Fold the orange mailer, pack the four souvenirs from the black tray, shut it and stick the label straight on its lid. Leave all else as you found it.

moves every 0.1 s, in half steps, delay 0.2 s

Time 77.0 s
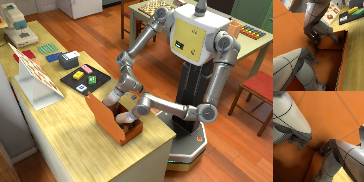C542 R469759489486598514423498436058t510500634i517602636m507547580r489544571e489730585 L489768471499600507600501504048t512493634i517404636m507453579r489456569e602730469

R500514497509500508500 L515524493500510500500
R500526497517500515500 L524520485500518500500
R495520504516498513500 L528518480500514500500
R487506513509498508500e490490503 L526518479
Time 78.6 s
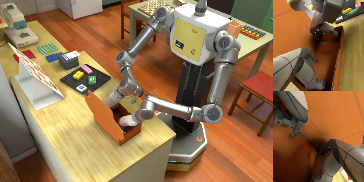C542 R465763493475594524423496436059t510499634i517601636m507547580r489544571e488729583 L495768466501600507600499497042t513484634i516398635m507453579r489456569e606727465

R504534499i498502499r500499502 L501520502
R506532498t500501500 L500520503
hold
Rr499500502
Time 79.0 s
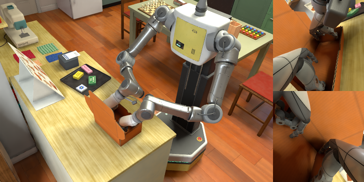C542 R466763492473593524423494436059t510499634i517601636m507547580r490544570e489729583 L495768466500600507600500496045t512488634i516400636m507453579r489456569e606727465

hold
hold
R504510499500498490500 L501520504501500502500
R509490492497496487500 L499522506
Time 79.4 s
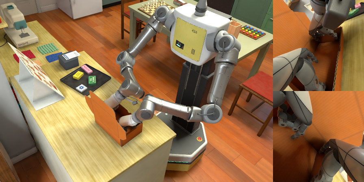C542 R466763492473593524424494436058t510500634i517602635m507547580r490543571e489729583 L494768466500600507600500496049t512492634i516400636m507453579r489456569e606727465

R510488490496486485500e486492509 L501522507
R511492491495474484500i501500500
R511496494495468484500r500500499
R509498495493468485500i501499501
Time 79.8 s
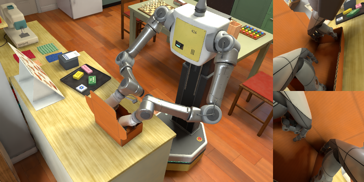C542 R468762490478595521427498432059t510500634i515603635m507547580r489543572e488729583 L493768466499600507600501497052t511496634i516402636m507453579r489456569e606728465

R508500494493470485500
R509500492493470485500
R509500492493468485500
R507500492494468487500
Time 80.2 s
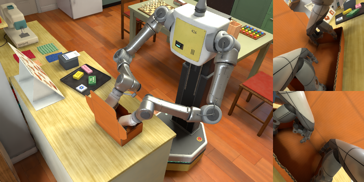C542 R470762488485598513444502417058t510500634i516602636m507547580r489543572e484728589 L494768466500600507600501496052t511496634i516402636m507453579r489456569e606728465

R507500492494468487500
R508500494495468484500
R508502494495470484500
R507500492493470485500
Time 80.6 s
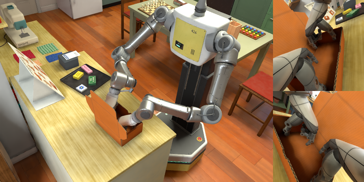C542 R472762486492600506466503406058t510500634i516602636m507547580r489543572e480726594 L494768466500600507600501496052t511496634i516402636m507453579r489456569e606728465

R508500491494470487500
R505504493494470487500
R500522497497480490500
R497536503498490494500
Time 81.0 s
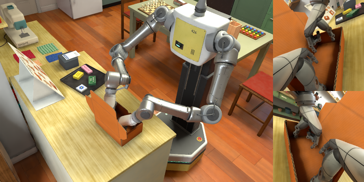C542 R474762484502600501489502401058t510500634i516602636m507547580r489543572e477723596 L494768466500600507600501496052t511496634i516402636m507453579r489456569e606728465

R498536504
R500526503499498498500 L505520503
R500520503 L502508506
R498524504 L499496508500498500500
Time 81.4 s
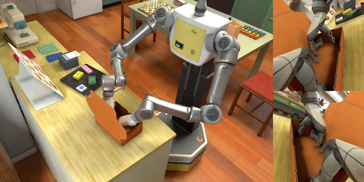C542 R474768484507600500499500400058t510500634i516601636m507547580r489543572e477723597 L494768466499600507600501496052t511496634i516402636m507453579r489456569e606728465

R498526504t500501500i500501499 L498492504496488498500
L502490496489476496500m500500502r500501502
Rt500502500 L504492492486470496500t499504500i500499500
Rt500503501 L504494492487474497500t499505500
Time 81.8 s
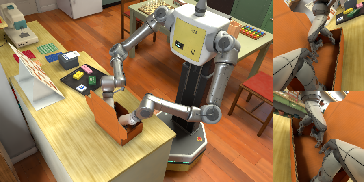C542 R474768484507600499499499400059t510499633i516601636m507547580r489543572e477723596 L494767467500600506600500500054t511497634i516399636m507453579r489456569e605728466

Ri500501500
Lt499504500
R500500500 L500500500500500500500
hold
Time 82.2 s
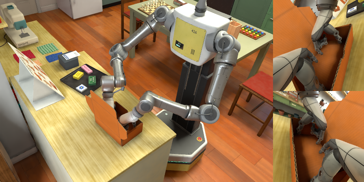C542 R474768484507600500499500400059t510499634i516602635m507547580r489543572e477723596 L495766465502600498598498517057t510499634i516398636m507453581r489457571e605731469

Rt500502500 Lt500502499
Rt500501500
Ri500499501
hold
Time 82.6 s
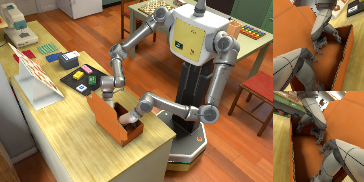C542 R474768483507600500499500400058t510501634i516603635m507547580r489543572e476723596 L494766465502600498598498518059t510501634i516398636m507453581r489457571e605731469

R501508504i500499500 L500500503503506500500
R502520512498500501500 L501502507507516502500t500501500
R503526513t500500499 L502502506504510502500
R503526510497500500500 L505500496495490497500
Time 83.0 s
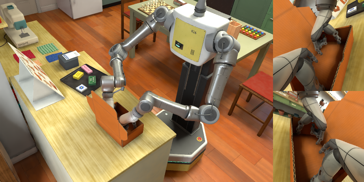C542 R474768483507600500499500400058t510501634i516602636m507547580r489543572e477723596 L494766466502600499599498516059t510501633i516398636m507453581r489457571e605731468

L504498492488474494500
Rt500501501 L504494492486468496500t500501500
L504494492485468497500
L504494489483468495500
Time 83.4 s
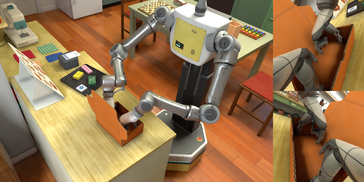C542 R474768484506600500499500400059t510499633i516601635m507547580r489543572e477723597 L495765465504600496597497524058t510500634i516398636m507453581r489457571e604732470

Ri500500501 L504494489485468494500
Rt500501500 L505494491485468494500
L505494491485468494500
Rt500501500i501501500 L504496489485468494500
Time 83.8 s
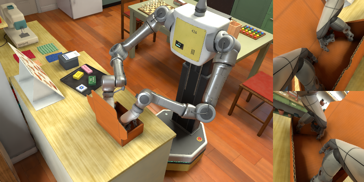C542 R474768484507600500499500400058t510500634i516601635m507547580r489543572e477723597 L497764463508599488590498544058t510500634i516398636m507453581r489457571e601734474

L502496490485470494500
L504496489485470494500
L507496487487476493500
L513496484489488493500
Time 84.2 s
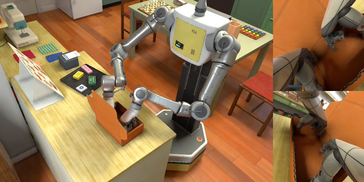C542 R474768484507600499499500400058t510500634i516601636m507547580r489543572e477723597 L498763460516597480576501565058t510500634i516398636m507453581r489457571e595734478

L516496482493496495500e504492486
Rt500501501 L519496479497500497500
L518496481
L516496485
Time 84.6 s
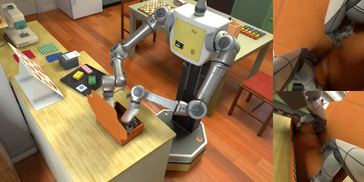C542 R474768484507600500499500400058t510500634i516602636m507547580r489543572e477723597 L500762457522594475568504573059t510501634i517399636m507453581r489457571e592734478

Rt500499500 L513498487
Rt500504500i500492501m500500499r500500498 L508506491t500500499
Rt500511500i500484502m500500496r500500497 L505514493i499500500m500500499
Rt500516499i500479501r500500497 L503522495
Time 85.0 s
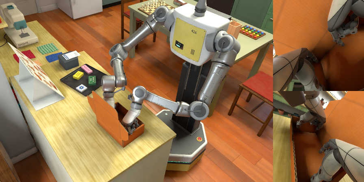C542 R475768484507600501499501400054t511505635i517604636m507547580r489543572e477723596 L502761455522594475568504573058t510500634i517398636m507453581r489457571e594734477

Rt500514500i500483501m500500497r500500497 L500526497
Rt499506500i500490500m500500497r500500497 L500530500t500499501
Rt499499500i500498500m500500497r500500497 L498534501i498499499
Rt498495500i500503500m500500497r500501497 L498534501r500500501
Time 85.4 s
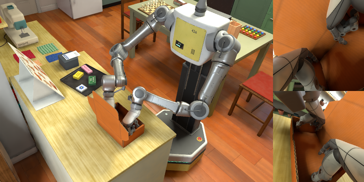C542 R475768484506600500499500400041t512513635i517593637m507547576r489543568e477723596 L502762455522594474568505573059t510501633i517399636m507453580r489457571e594734478

Rt498493500i500506500m500500497r500501497 L498534501
Rt498492500i500508500m500501498r500501498 L497530505r500500502
Rt498491499i500509499m500501500r500501500 L495530507r499500502
Rm500500502r500500502
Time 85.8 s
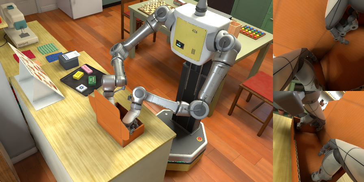C542 R475768485506600499499499400039t512513635i517589637m507547572r489544564e477723596 L502763455521594472568506573058t510500634i516398635m507453580r490456570e594734478

Rt499493499i500505499m500499503r500500503
Rt499493500i500505500m500499503r500499503 Li499500500
Rm500500503r500499503 Lr499501502
R504520502i500504500m500500503 L501520504506502495500
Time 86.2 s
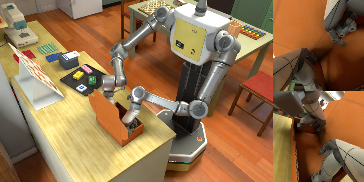C542 R474768485506600500499500400046t512509634i517596636m507547573r489545565e477723596 L501763456521594472568507573058t510500634i516398635m507453580r490456571e593734479

R513506500499502498500t499493500r500500502 L501502507506504495500i499500501
R519488495497504500500 L501482507511504501500
R522468490m500500501 L499464506519502510500
R519446492t500497500i500502500m500500503r500500503 L504450505522502518500i501501500e513494487
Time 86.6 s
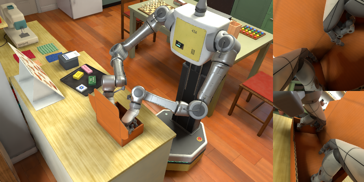C542 R475768484507600500498500400053t511504634i516599636m507547577r489544568e477724597 L500762457522594473569504572059t510500634i515397636m507453580r489457572e593734478

R513436497 L508448504522502521500r500500499e517494486
R506434501500500500500 L507452499522500521500
R500436500 L505458496524500520500
R495438509 L509458495518500516500
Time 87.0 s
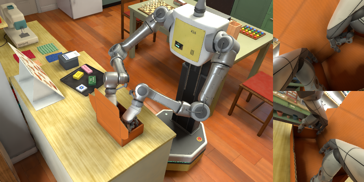C542 R478759482507600498497498400058t510500634i516602636m507547580r489544571e476722596 L500754457511598486570502572058t510500634i516399636m507453580r489457572e596734476

R490436523 L520452496509500508500
R491448528 L521458501503500503500
L513478503
R501496504
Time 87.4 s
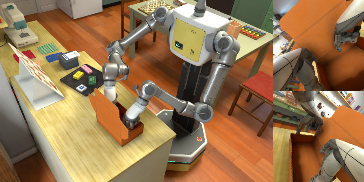C542 R477745484507600498497499400058t510500634i516602636m507547580r489544572e472716596 L502744457500600499570501572058t510500634i516398636m507453580r489457572e599734475

hold
hold
hold
R503498503
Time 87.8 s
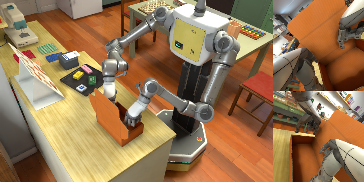C542 R476742486507600499498499400058t510500634i516602636m507547580r489544572e470715597 L503742457499600499570501572058t510500634i516398636m507453580r489457572e599734474

R504498505 L504498505
hold
hold
R501498502 L503498500
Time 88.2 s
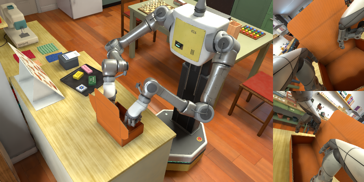C542 R476742487507600499498499400058t510500634i516602636m507547580r489544572e470715597 L503742457499600499570501572058t510500634i516398636m507453580r489457572e600734474

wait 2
Rt500499500i501502499m500500504
Rt499496500i504505500m499503522
Rt499493500i507508500m498526545
Rt499492499i507504500m500551546
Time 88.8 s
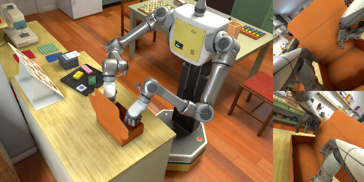C542 R476742487507600499498499400061t510498634i518605636m506546588r489544572e470715598 L504742457499600499570501572058t510500634i516398636m507453580r489457572e600734474

Ri505504499m501559528
Rm502533510
Rm501518501
Rt500499500
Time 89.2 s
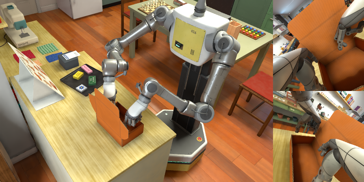C542 R476742487507600499498499400102t509491633i525611635m506606636r489544572e470715598 L504742457499600499570501572058t510500634i516398636m507453580r489457572e600734474

Rm500505499
Lt500501500i501499500m500500503
Lt499503500i503495500m499499518r500501510
Lt499507500i506492500m498478543r499492537
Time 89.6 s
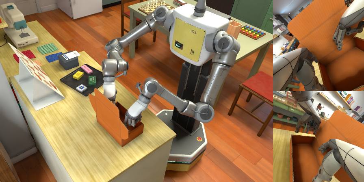C542 R476742487507600499498499400104t509489633i526612635m507612635r489544572e470715598 L504742457499600499570501572058t510500634i516398636m507453580r489457572e600734474

Lt499508499i507492499m499454547r499464555
Lt499506499i505495499m501440532r498435545
Lm502463512r500441520
Li501497499m501478502r502471503
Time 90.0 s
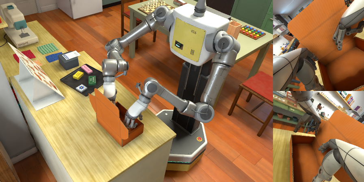C542 R476742487507600499498499400104t509490633i526612635m507613635r489544572e470715598 L504742457499600499570501572086t509508633i523390636m505420630r487436623e600734474

Lr502488498
R501498504t500503501i500497501m500499500 L503498500m500495499
R481498528500498503500t501505501i500496501m500496500 L520486486497500505500
R456498557499496506500t500506502i500496501m500498500r500500499 L543470468489502512500
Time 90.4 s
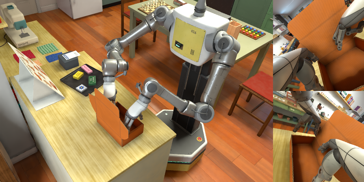C542 R476742487507600499498499400104t509490633i526611635m507612635r489544572e470715598 L504742457499600499570501572104t509510633i524390636m507388636r489388632e600734474

R442500578499496508500t500501500i500499500r500499500 L557460459482502519500
R440500588499494508500t500500499m500499500 L557460459478502523500e582506480
R439502590501494507500t500508502i500497501m500495501r500500499 L554462462476504525500
R441506592501494507500t500499500i500500499m500499500r500501500 L551462458476504525500
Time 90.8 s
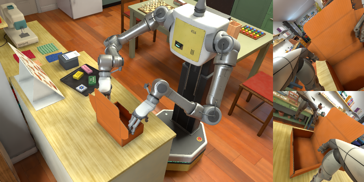C542 R465742502501600498501498400098t509495634i525608636m507610635r489543572e466713613 L513734449487598487569519570104t509510633i524390636m507388635r489387631e614735471

R445510594502494509500t500502500i500499500m500499500 L548458458476504525500
R448510594500494510500t500508501i500497501m500496500r500500498 L544454459476504525500
R453512597501494507500t500497499i500501500m500500499r500499500 L537450460476502525500
R456514598501496507500t499495499m500501500 L531446459476502525500
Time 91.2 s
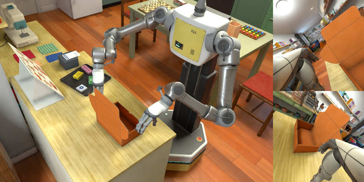C542 R452744522495600498506498400091t510499635i525606636m507607636r489544571e465708634 L523725439468590471566543562104t509510633i524390636m507388635r489387631e631736469

R460518600500496510500r500500501 L525446461481502521500
R464520601500494510500m500501500 L521450465486502514500
R467522599501494507500 L512466480e514488486
R468524600501494507500 L507488492497500503500e504492492
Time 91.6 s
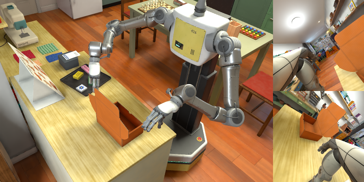C542 R442748543488599497510498401097t509495634i526608636m507608635r489543571e468703654 L528713430455580460559560553104t509510633i524390636m507388635r489387631e640735469

R471524601502494509500 L502498499
R473522600502496509500
R475520587501496507500
R480516570499496506500
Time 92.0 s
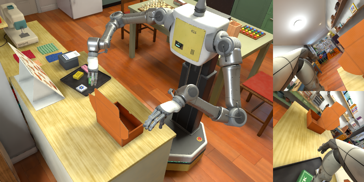C542 R435753565482598497514499401097t509494634i526608636m507608635r489543571e473695671 L528712429455579458559562553104t509510633i524390636m507388635r489387631e641734468

R488508543501498504500
R498502517
hold
hold
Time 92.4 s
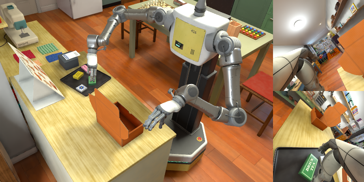C542 R432756575480598496516499401097t509494634i526608636m507608635r489543571e476690677 L528712429455579458559562553104t509510633i524390636m507388635r489387631e641734468

hold
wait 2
R503496497 L504498499
hold
hold
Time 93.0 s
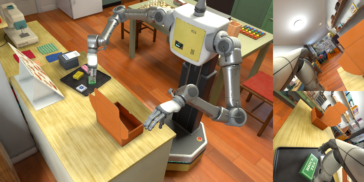C542 R432756575480598496516500401097t509494634i526608636m507608635r489543571e476690677 L528712429455579458559562553104t509510633i524390636m507388635r489387631e641734468

hold
R500518500m500499500
R498538501t500504501i500498501m500497501r500500499
R498538501t500500499i500499500m500499500r500500501
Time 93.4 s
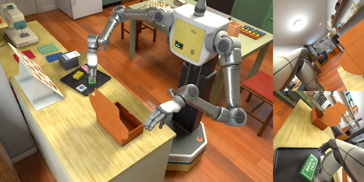C542 R432757575480598497516500401097t509494634i526608636m507608635r489543571e476691677 L528712429455579458559562553104t509510633i524390636m507388635r489387631e641734468

R501530502t500502500i500499500m500499500r501500500
R503524500t500507501i500497500m500497500r500500498
R503522500t500501500i500500499m500499500r500500501
R503512500t500502500i500497500m500496500r500500501
